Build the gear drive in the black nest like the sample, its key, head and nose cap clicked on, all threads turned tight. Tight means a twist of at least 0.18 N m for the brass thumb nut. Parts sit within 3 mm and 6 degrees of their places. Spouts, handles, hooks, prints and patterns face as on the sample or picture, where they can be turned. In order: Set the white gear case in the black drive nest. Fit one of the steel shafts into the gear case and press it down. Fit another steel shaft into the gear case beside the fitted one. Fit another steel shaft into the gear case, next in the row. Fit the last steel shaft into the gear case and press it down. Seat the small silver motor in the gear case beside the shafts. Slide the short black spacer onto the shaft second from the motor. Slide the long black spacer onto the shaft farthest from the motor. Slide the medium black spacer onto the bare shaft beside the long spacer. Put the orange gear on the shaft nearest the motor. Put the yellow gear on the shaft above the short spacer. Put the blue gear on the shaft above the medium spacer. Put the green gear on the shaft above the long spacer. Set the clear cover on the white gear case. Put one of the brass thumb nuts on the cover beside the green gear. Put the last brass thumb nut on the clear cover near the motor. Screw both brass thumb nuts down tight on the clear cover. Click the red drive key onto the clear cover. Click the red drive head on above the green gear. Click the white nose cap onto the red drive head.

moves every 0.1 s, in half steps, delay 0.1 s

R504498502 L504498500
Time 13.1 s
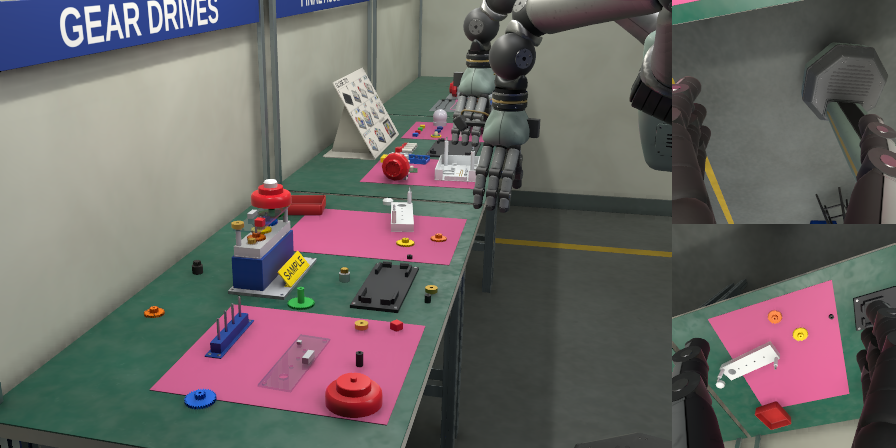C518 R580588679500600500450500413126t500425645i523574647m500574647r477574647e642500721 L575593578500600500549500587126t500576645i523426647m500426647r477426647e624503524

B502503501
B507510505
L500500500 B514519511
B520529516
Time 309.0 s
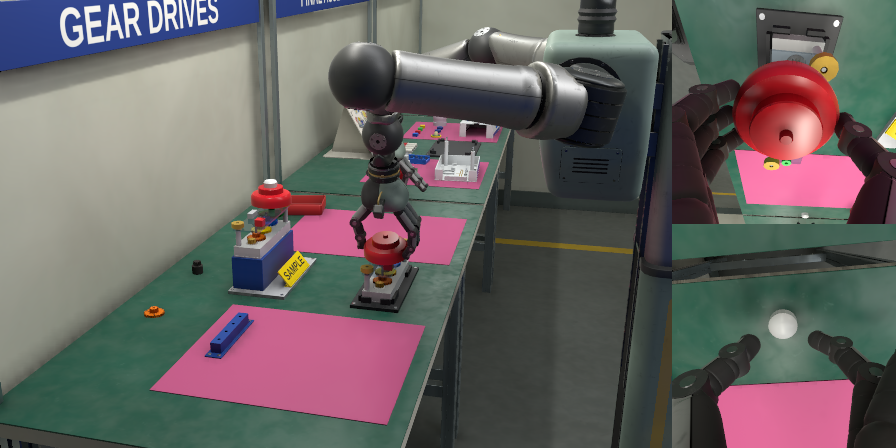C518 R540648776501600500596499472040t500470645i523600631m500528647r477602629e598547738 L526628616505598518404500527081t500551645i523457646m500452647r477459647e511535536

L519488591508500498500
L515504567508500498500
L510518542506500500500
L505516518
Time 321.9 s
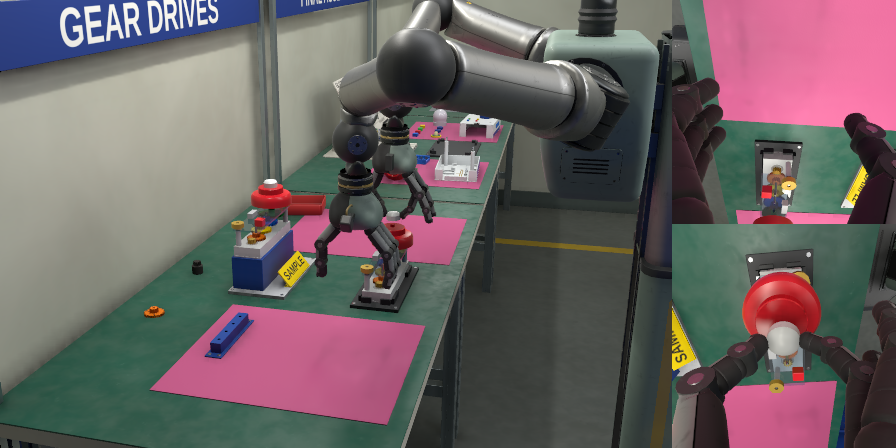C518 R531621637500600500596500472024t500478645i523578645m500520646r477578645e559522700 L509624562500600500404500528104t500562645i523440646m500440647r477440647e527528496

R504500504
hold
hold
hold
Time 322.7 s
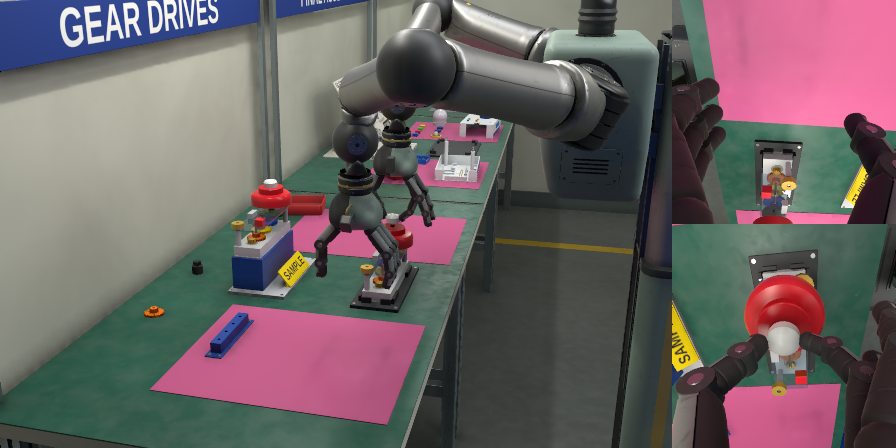C518 R531623638497600500596503471024t500478645i523578645m500520646r477578645e559523700 L509624562500600500404500528104t500562645i523440646m500440647r477440647e527528496

R502508502
R502508500
hold
hold
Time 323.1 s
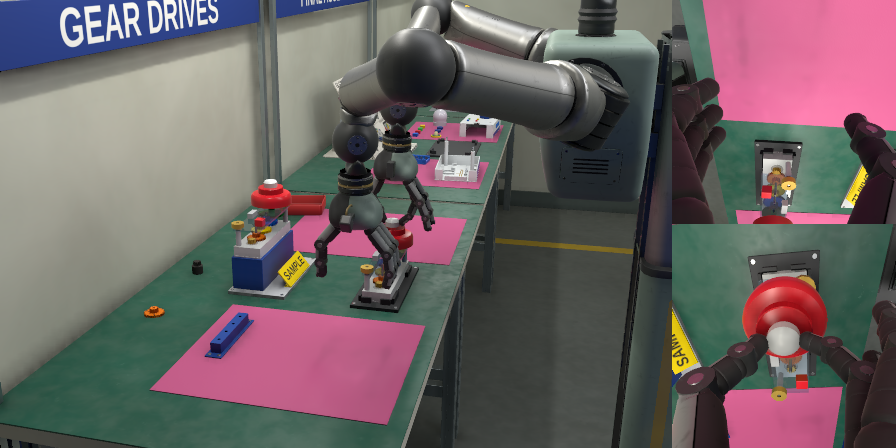C518 R531625638497600500596503471024t500478645i523578645m500520646r477578645e558524700 L509624562500600500404500528104t500562645i523440646m500440647r477440647e527528496

R502500502
hold
Rt500505498m500493498
Rt500502500m500498500
R504500502t500499500m500501500
hold
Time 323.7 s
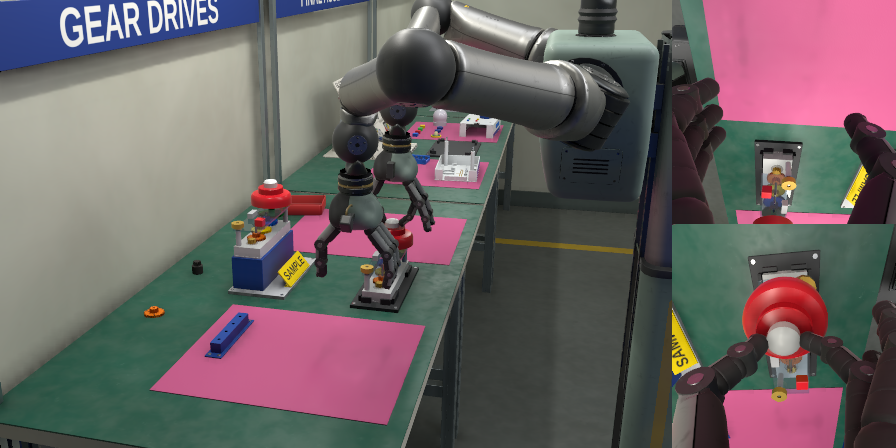C518 R531625638497600500596503471026t500477645i523578645m500521647r477578645e558524700 L509624562500600500404500528104t500562645i523440646m500440647r477440647e527528496

Rt500499500m500501500
R502498502t500499500
R502494502t500497500m500503500
R502486500t500492500i500508496m500507500r500508496
R502480500500500498500t500493500i500514492r500515491
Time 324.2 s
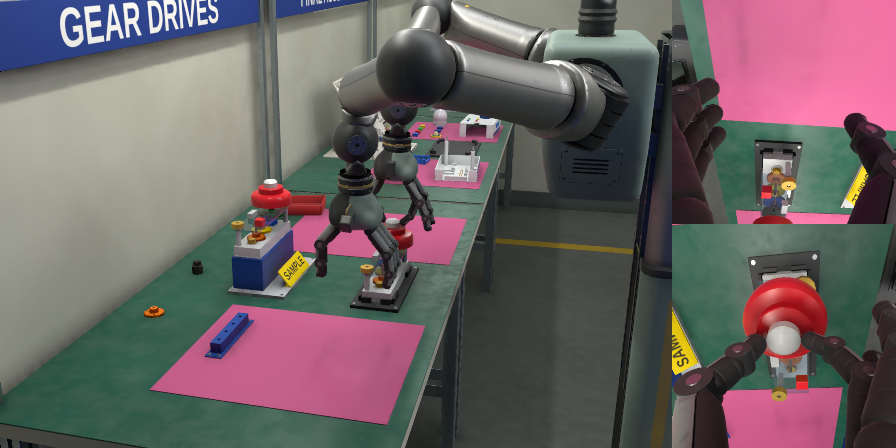C518 R531624638497600501596503471032t500474645i523579645m500524647r477579644e559523700 L509624562500600500404500528104t500562645i523440646m500440647r477440647e527528496

R504476500t500495500i500517489r500519488
R508478500t500498500i500513491r500515490
R516486497500500498500i500511492r500511492
R522492495i500508494
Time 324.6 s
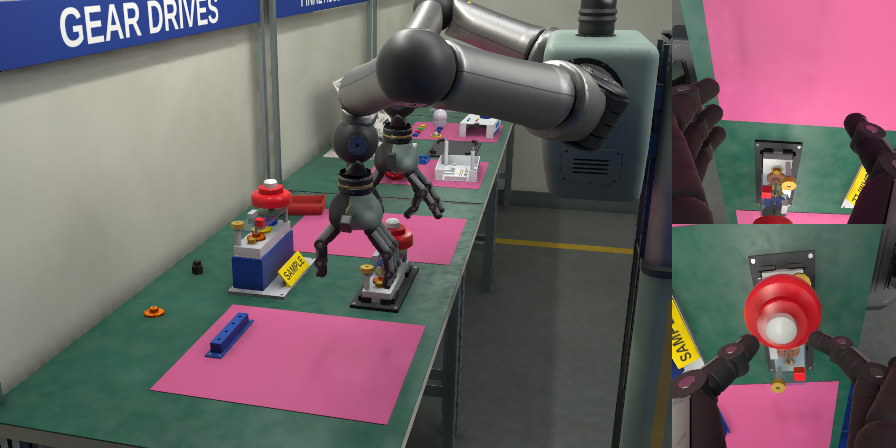C518 R532620637498600500596502471041t500469645i523596634m500529647r477599632e560521700 L509624562500600500404500528104t500562645i523440646m500440647r477440647e527528496

R524498495500502498500r500504497
R524500495i500503497
R526500495500500498500i500502498
R524500495
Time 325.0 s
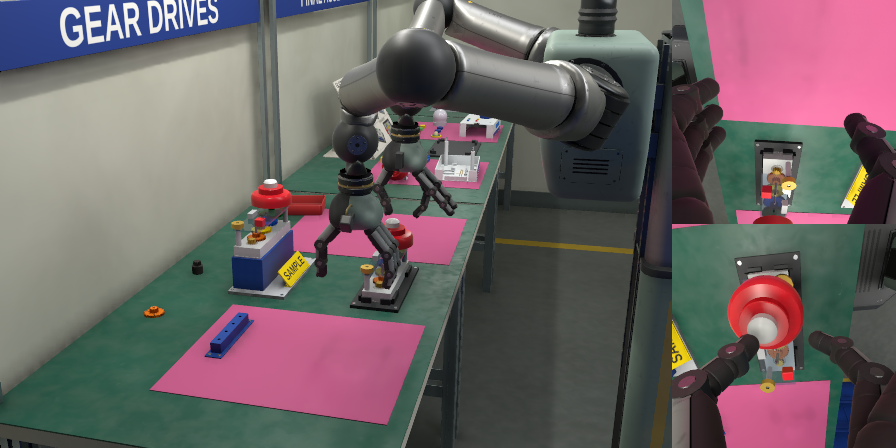C518 R537620636499600500595501470041t500469645i523601630m500529647r477603629e560521700 L509624562500600500404500528104t500562645i523440646m500440647r477440647e527528496

R516500497500500498500
hold
hold
hold
R502502500
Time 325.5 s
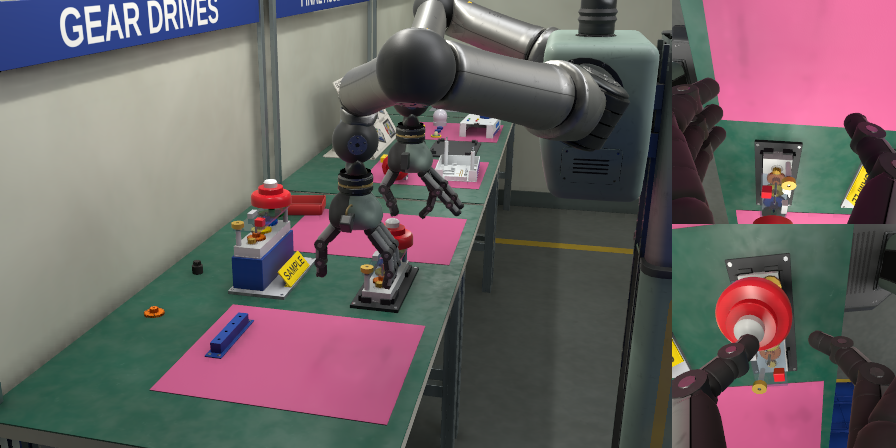C518 R539620635500600500595500470041t500469645i523602629m500529647r477603629e559521700 L509624562500600500404500528104t500562645i523440646m500440647r477440647e527528496

hold
R502504500
R502504500
R502506502
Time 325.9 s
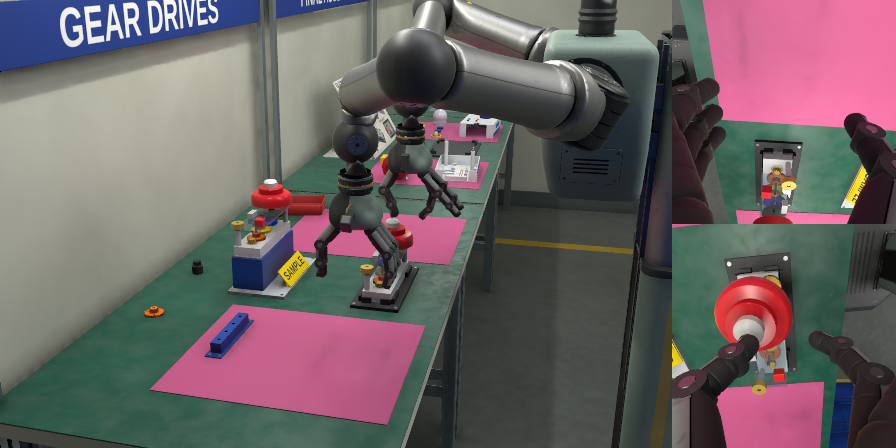C518 R539621635501600500595500470041t500469645i523602629m500529647r477603629e559522700 L509624562500600500404500528104t500562645i523440646m500440647r477440647e527528496

R502510502e498504500
R504512502e498502498
R506514502
R508518504
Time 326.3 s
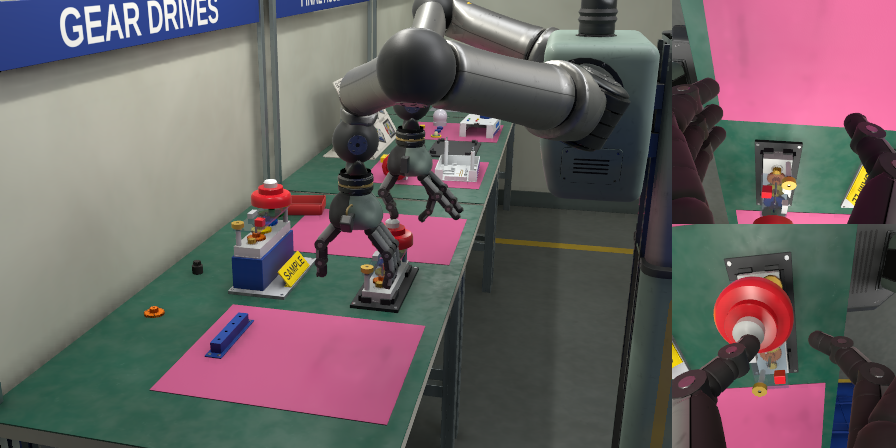C518 R539622635499600501595501470041t500470645i523602629m500529647r477603629e559522699 L509624562500600500404500528104t500562645i523440646m500440647r477440647e527528496

R508520504
hold
R506518504
hold
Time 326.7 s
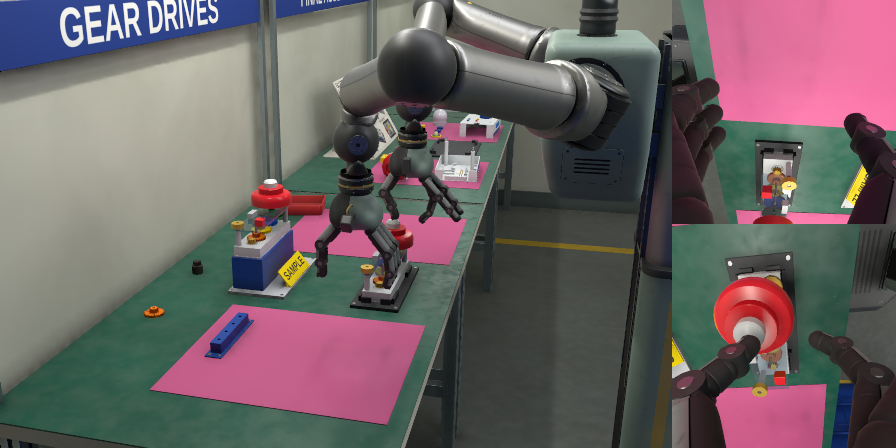C518 R539622635498600501595503470040t500471644i523602629m500529647r477603629e559522700 L509624562500600500404500528104t500562645i523440646m500440647r477440647e527528496

Rt500498502
R508514504t500497502
R508502504
R506484508t500497502
R508468534e531470528
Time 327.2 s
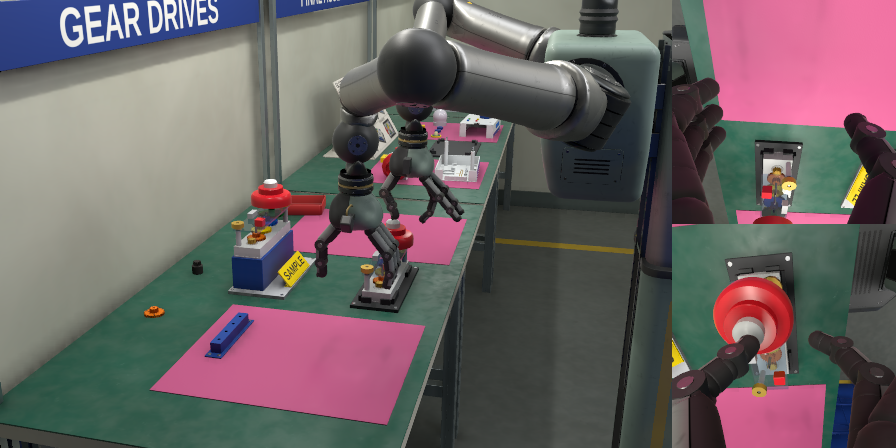C518 R539622635499600501596501471042t500469645i523602629m500529647r477603629e560521700 L509624562500600500404500528104t500562645i523440646m500440647r477440647e527528496

R511460566t500501500e554454547
R514480589e563474567
R513504601
R511520606
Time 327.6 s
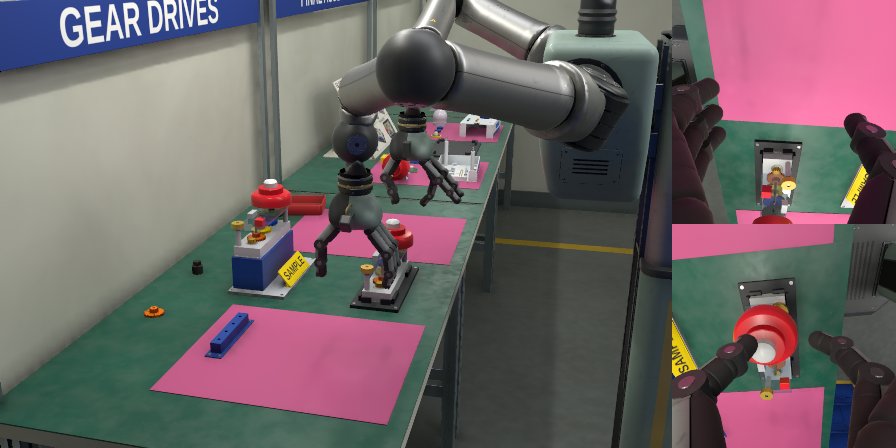C518 R541617651500600500595500470042t500468646i523602629m500529647r477603629e573516714 L509624562500600500404500528104t500562645i523440646m500440647r477440647e527528496

R509524606500498500500
R511524604
R511522600e565522555
R510520586e556520543
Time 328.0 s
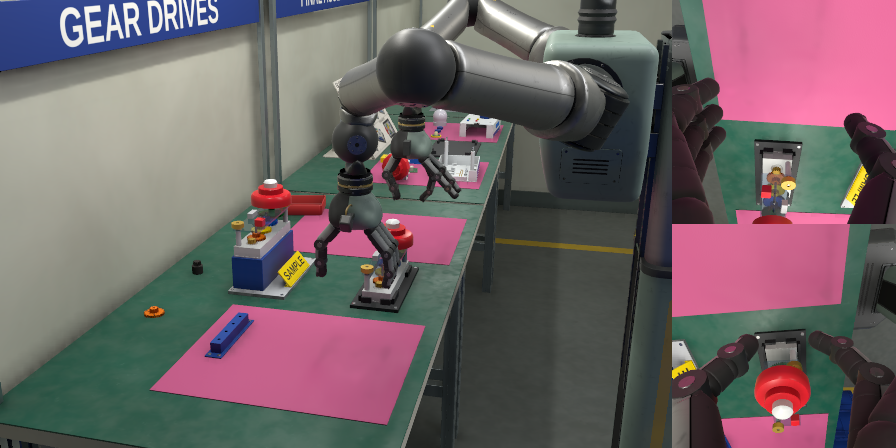C518 R544622674501600499596499471042t500469645i523602629m500529647r477603629e588522728 L509624562500600500404500528104t500562645i523440646m500440647r477440647e527528496

R509516568e544520532
R506510536e521510515
R503502512e504500502
hold
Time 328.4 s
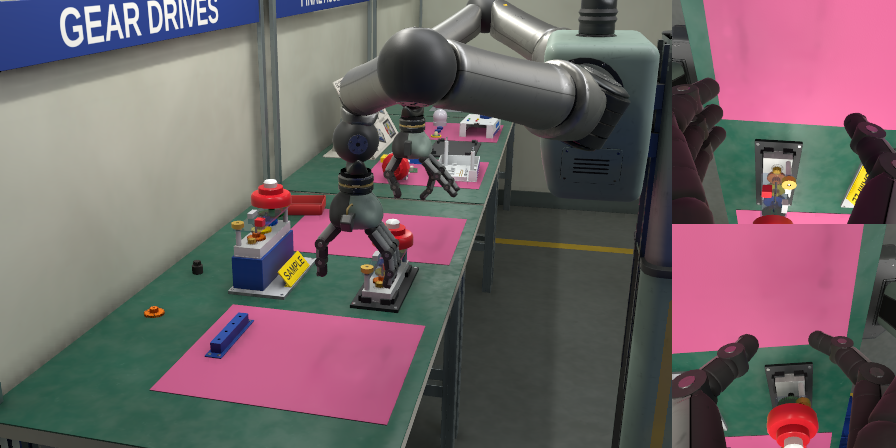C518 R545625686500600499596499471042t500469645i523602629m500529647r477603629e594525733 L509624562500600500404500528104t500562645i523440646m500440647r477440647e527528496

hold
hold
hold
hold
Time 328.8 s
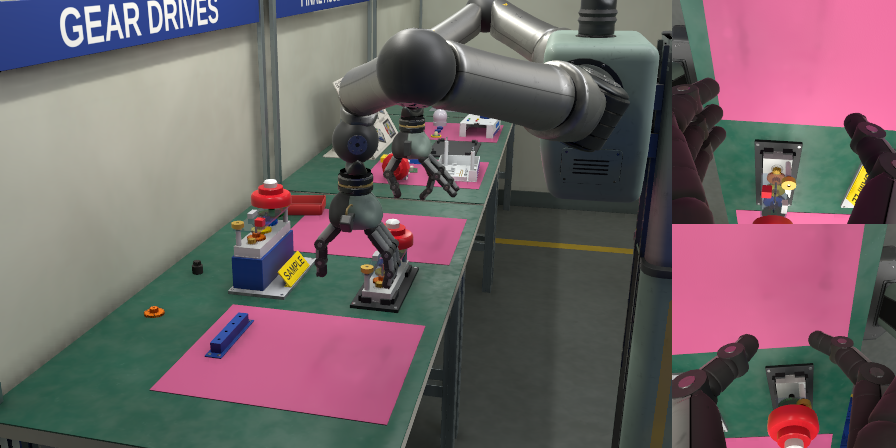C518 R545625686500600500596500471042t500469645i523602629m500529647r477603629e594525732 L509624562500600500404500528104t500562645i523440646m500440647r477440647e527528496

hold
hold
hold
hold
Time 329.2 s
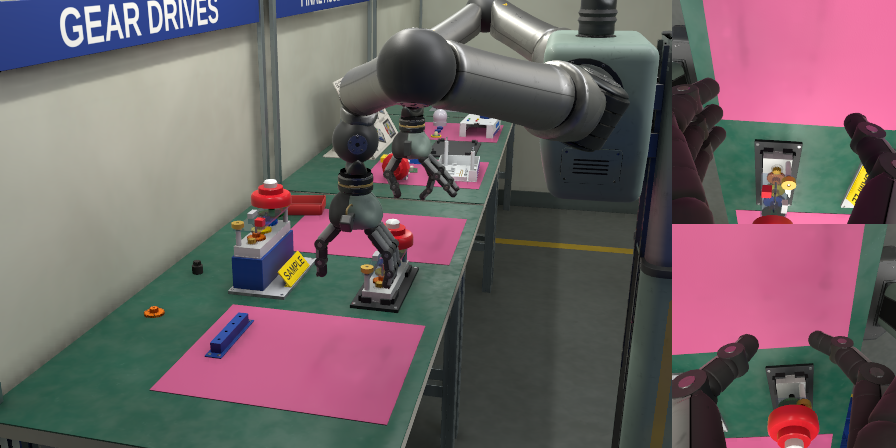C518 R545625686500600500596500471042t500469645i523602629m500529647r477603629e594525732 L509624562500600500404500528104t500562645i523440646m500440647r477440647e527528496

hold
hold
